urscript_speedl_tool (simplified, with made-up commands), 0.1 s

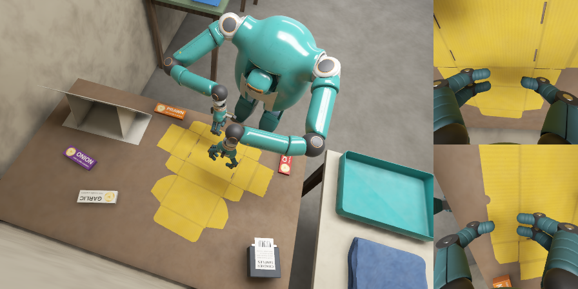R 75 1078 664, 8 98 -19, -44 -13 -89, 33, tips 0 -26 130, 12 25 131, -12 25 131. L 74 1046 472, -15 99 -7, 85 10 -53, 46, tips 0 32 129, 12 -31 131, -12 -31 131. Base. Camera 1146, 5 88 47, 100 -5 0

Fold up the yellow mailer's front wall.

right: speedl(in_tool([0.000, 0.000, 0.000, 0.00, 0.00, 0.00]), a=5)
right: rq_move(187)
right: set_thumb([0.000, 0.000, 0.000])
right: set_index([0.000, 0.000, 0.000])
right: set_middle([0.000, 0.000, 0.000])
left: speedl(in_tool([0.050, 0.035, -0.030, -0.18, 0.17, -0.23]), a=5)
left: rq_move(162)
left: set_thumb([0.000, 0.000, 0.000])
left: set_index([0.000, 0.000, 0.000])
left: set_middle([0.000, 0.000, 0.000])
set_base([0.000, 0.000, 0.00])
